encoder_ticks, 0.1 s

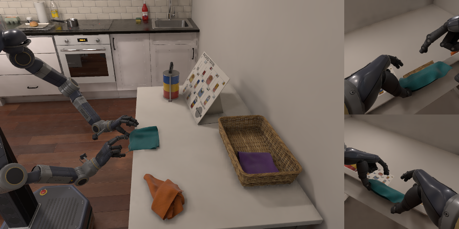R joints 43 33 -112 53 58 69 -13, 556 -62 840, 88 42 -21, 19 9 98, 91, tips 15 -6 124, 24 100 125, 7 100 125, -10 40 66, -21 39 60. L joints 35 37 -105 54 63 59 -14, 600 43 856, 86 -42 -28, -25 12 -96, 77, tips 15 0 125, 24 -92 126, 7 -92 125, -10 -40 66, -21 -39 60. Torso joints 590. Base. Camera 713 -945 1604, 7 83 -55, 100 -8 0
2533,2420,777,2652,2706,2828,1901,91,15,-6,124,24,100,125,7,100,125,-10,40,66,-21,39,60,2447,2468,856,2659,2764,2723,1884,77,15,0,125,24,-92,126,7,-92,125,-10,-40,66,-21,-39,60,590,0,0,2048

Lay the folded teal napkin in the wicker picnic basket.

2533,2420,777,2652,2707,2827,1900,91,15,-6,124,24,100,125,6,99,125,-10,40,66,-21,39,60,2486,2481,837,2709,2770,2662,1871,70,15,-4,125,24,-89,125,7,-88,125,-10,-40,66,-21,-39,60,590,0,0,2048
